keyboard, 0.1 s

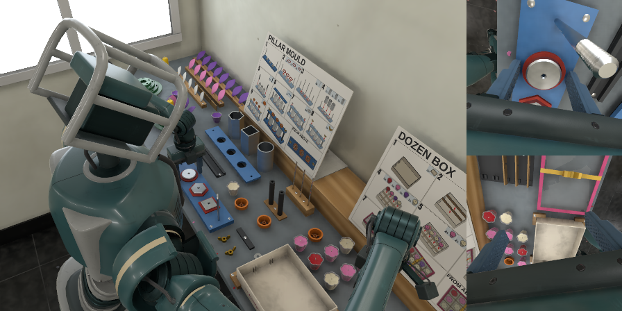R 260 761 442, 0 100 0, -66 0 -75, 110. L -158 964 1007, 1 100 0, 88 -1 47, 66. Base. Camera 992, -1 66 75, 100 1 0

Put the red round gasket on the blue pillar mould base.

L> d1 r9
